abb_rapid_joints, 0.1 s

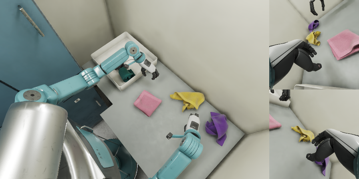R joints 26 8 -4 109 20 -82 -9, 544 -191 937, 16 6 -98, 93 33 17, 44, tips 15 17 124, 21 76 125, 4 77 126. L joints 53 16 -20 64 57 -83 -51, 595 167 916, 0 -3 -100, -43 90 -3, 38, tips 15 -20 124, 21 -73 125, 4 -73 125. Torso joints 333. Base. Camera 258 -181 1744, 23 37 -90, 76 -64 -7
T_ROB_R: MoveAbsJ [26.0,8.4,-4.5,109.3,20.2,-81.7,-8.7], vmax, fine, tool0;
T_ROB_R: g_MoveTo 44.0;
T_ROB_R: Set_thumb [15.2,17.3,124.1];
T_ROB_R: Set_index [21.0,76.1,125.4];
T_ROB_R: Set_middle [4.0,76.5,125.5];
T_ROB_L: MoveAbsJ [53.5,15.7,-20.3,64.3,57.0,-82.7,-51.0], vmax, fine, tool0;
T_ROB_L: g_MoveTo 38.3;
T_ROB_L: Set_thumb [15.2,-19.8,124.2];
T_ROB_L: Set_index [21.1,-73.0,125.2];
T_ROB_L: Set_middle [3.8,-73.4,125.1];
Set_torso [333.4];
Set_base [0.0,0.0,0.0];

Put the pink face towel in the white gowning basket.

T_ROB_R: MoveAbsJ [26.0,8.4,-4.5,109.4,20.1,-81.8,-8.7], vmax, fine, tool0;
T_ROB_R: g_MoveTo 44.4;
T_ROB_R: Set_thumb [15.2,17.4,124.1];
T_ROB_R: Set_index [21.1,76.4,125.8];
T_ROB_R: Set_middle [4.7,76.4,125.1];
T_ROB_L: MoveAbsJ [44.6,13.9,-16.1,74.4,57.5,-85.5,-53.9], vmax, fine, tool0;
T_ROB_L: g_MoveTo 38.7;
T_ROB_L: Set_thumb [15.3,-19.9,124.2];
T_ROB_L: Set_index [21.2,-72.9,125.2];
T_ROB_L: Set_middle [4.0,-74.1,124.6];
Set_base [-0.1,0.0,0.0];
